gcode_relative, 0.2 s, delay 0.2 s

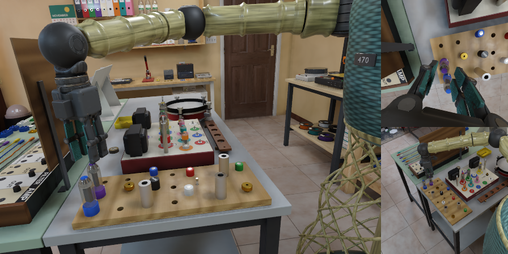R 858 11 142, -1 -1 -100, -90 45 0, 40. Base. Camera 657 527 361, -7 -94 -33, -99 9 -6

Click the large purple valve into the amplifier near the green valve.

G91 G1 X0.2 Y-0.2 Z-1.2
